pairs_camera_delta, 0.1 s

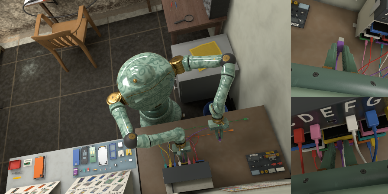R 248 404 1353, 23 87 44, -97 20 12, 19. L 459 246 1297, 22 87 44, -98 19 12, 14. Base. Camera 1577, -18 -37 -91

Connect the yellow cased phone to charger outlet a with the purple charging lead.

R: position x=-6 y=-20 z=-21 | L: position x=-13 y=+9 z=-2 grip=-14 | base forward=+0 left=+0 turn_left=+0.0
